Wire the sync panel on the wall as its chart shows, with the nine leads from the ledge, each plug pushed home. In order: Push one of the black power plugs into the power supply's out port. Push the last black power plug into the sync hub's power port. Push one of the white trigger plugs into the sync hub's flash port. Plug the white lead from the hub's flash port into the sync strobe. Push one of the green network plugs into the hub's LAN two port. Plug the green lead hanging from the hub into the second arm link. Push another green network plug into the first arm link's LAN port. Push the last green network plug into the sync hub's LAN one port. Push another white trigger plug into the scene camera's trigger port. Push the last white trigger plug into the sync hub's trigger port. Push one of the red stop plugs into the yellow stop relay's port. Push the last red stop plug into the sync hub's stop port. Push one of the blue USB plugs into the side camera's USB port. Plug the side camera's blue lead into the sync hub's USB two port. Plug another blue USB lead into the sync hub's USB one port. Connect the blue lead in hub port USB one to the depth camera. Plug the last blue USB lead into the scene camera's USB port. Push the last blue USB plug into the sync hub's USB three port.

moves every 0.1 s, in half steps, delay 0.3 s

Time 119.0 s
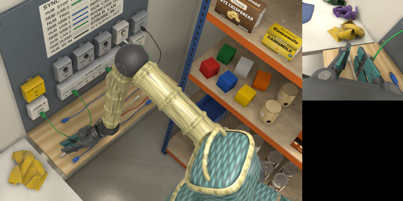C555 R449906460419554477472500596021e513756469

R498504499497486501500
R497508501497478503500
R497510503496470505500
R497508503495466507500
R497510503495466507500
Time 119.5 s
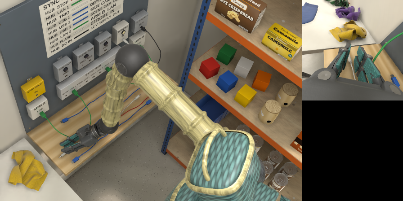C555 R449907460421553471466500594021e513757470

R495510502498466506500
R496510500498468506500
R496510500496472505500
R499514502497476503500
R497518501499486502500
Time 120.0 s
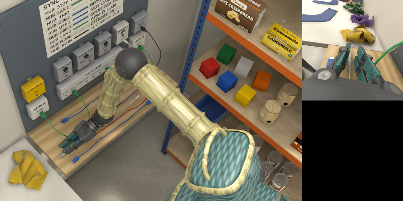C555 R448910461429548448441501581021e513765472

R496520499499496502500
R498516495
R499510497
hold
hold
